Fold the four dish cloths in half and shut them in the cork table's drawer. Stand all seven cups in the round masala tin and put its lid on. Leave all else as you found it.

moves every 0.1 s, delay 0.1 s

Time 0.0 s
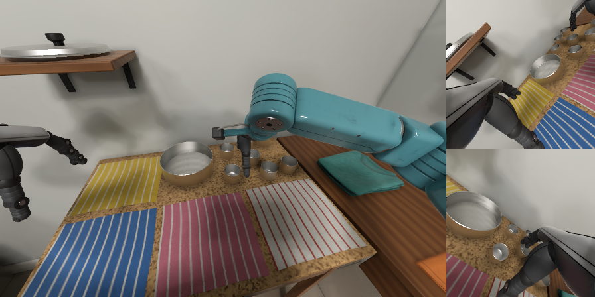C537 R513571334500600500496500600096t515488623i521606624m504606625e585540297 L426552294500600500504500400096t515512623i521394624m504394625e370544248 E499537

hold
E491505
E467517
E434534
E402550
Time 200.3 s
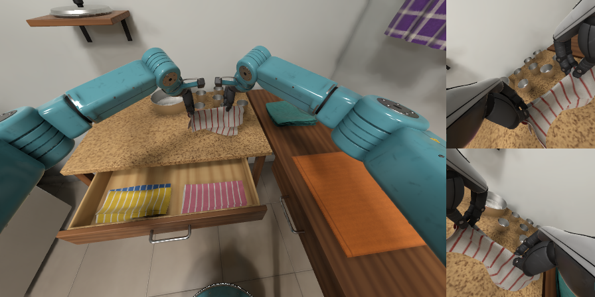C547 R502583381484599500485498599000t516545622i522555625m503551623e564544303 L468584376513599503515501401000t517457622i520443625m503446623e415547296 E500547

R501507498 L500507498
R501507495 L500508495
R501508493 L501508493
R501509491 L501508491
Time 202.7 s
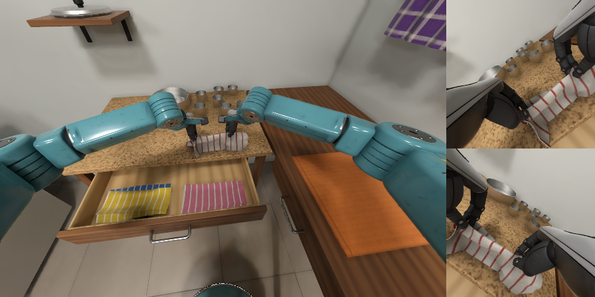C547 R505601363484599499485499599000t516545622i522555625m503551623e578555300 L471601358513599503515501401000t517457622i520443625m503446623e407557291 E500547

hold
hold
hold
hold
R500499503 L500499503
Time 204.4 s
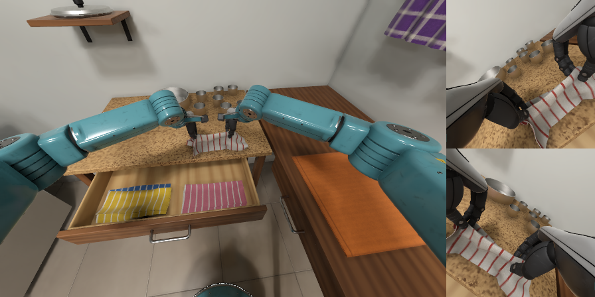C547 R504601366484599499485499599013t515533625i521561626m504561625e576554300 L470601361513599503515501401000t517457622i520443625m503446623e408557291 E500547

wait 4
Rt500498500i500501500m500501500
R500499500t500497500i500503500m500502500
R500497500m500502500
R500494500
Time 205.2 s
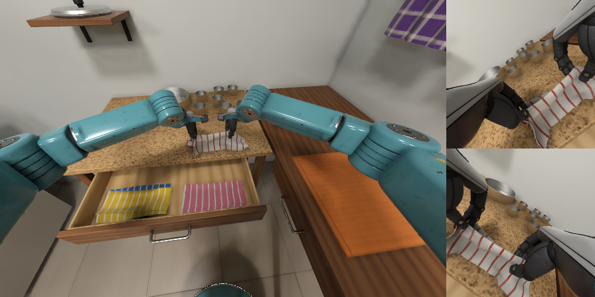C547 R504601366484599499485499599018t515530625i521564626m504564625e576554300 L470601361513599503515501401000t517457622i520443625m503446623e408557291 E500547

R500493501
R500491501e501492501
R500490501
R500490502
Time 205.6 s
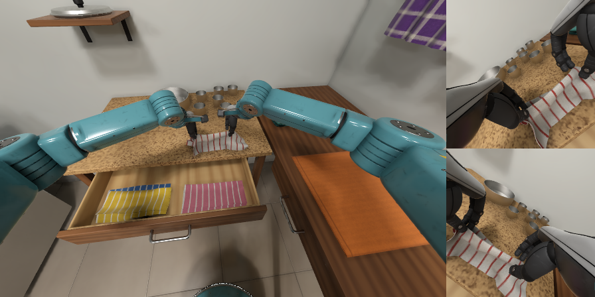C547 R504597366484599499485498599020t515529625i521565626m504564625e576553301 L470601361513599503515501401000t517457622i520443625m503446623e408557291 E500547

R499492504t501501500i500499500
R499494508
R499496510501500499500i500498500m500499500
R498498513
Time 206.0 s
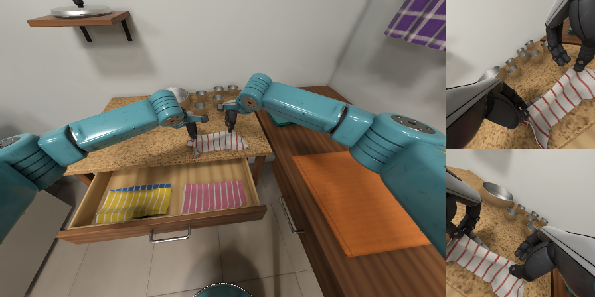C547 R504594369484599499485499599019t515530625i521564626m504564625e575550301 L470601361513599503515501401000t517457622i520443625m503446623e408557291 E500547

R498499515500500499500t500502500i500498500m500498500
R498500515500500499500
R498500515m500498500
R498500515501500499500i500499500
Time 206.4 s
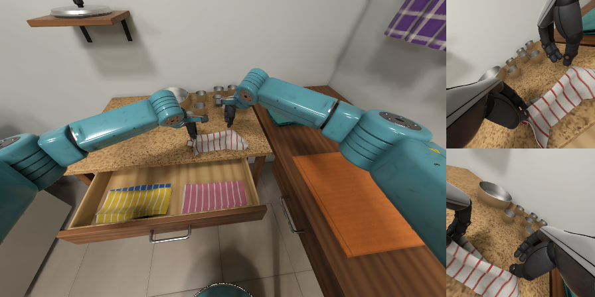C547 R503594375486599499485498599016t515531625i521562626m504563625e570549302 L470601361513599503515501401000t517457622i520443625m503446623e408557291 E500547

R498500515501500498500t500501500i500499500
R498501515i500499500m500499500
R498500514
R499500509
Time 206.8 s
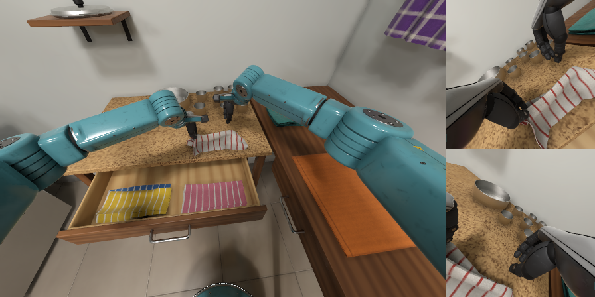C547 R502594381487599500485498599014t516532625i521561626m504561625e562549303 L470601361513599503515501401000t517457622i520443625m503446623e408557291 E500547

hold
hold
hold
R504499501499506498500
R508498503499512497500
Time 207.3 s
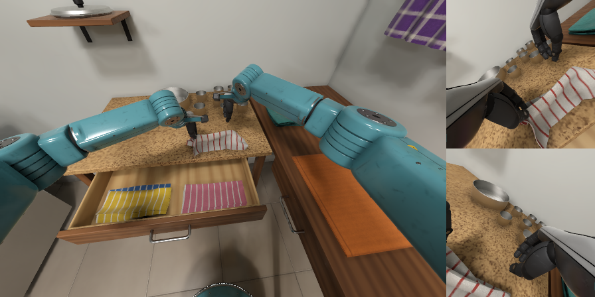C547 R502594383487599500485498599013t516532625i521561626m504561625e560548303 L470601361513599503515501401000t517457622i520443625m503446623e408557291 E500547

R510497503499515497500
R511498503499515498500
R511498503499515498500
R510498503499515497500
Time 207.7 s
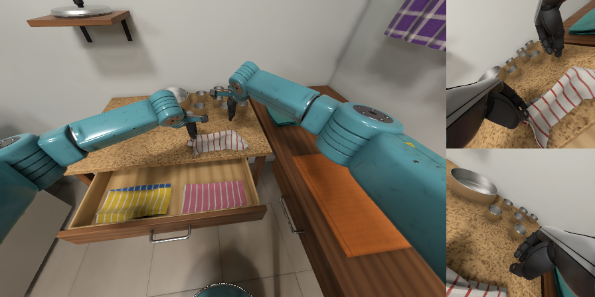C547 R506593384491600501505500600013t516532625i521561626m504561625e557546303 L470601361513599503515501401000t517457622i520443625m503446623e408557291 E500547

R510498503499515497500
R510498504500514497500
R510498504499514497500
R510498504499515497500
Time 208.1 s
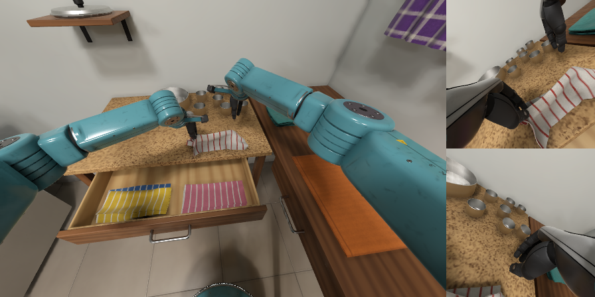C547 R511593386495600501526500596013t516532625i521561626m504561625e552545303 L470601361513599503515501401000t517457622i520443625m503446623e408557291 E500547

R510498503499515497500
R509498503500513497500
R506499501500508498500
hold
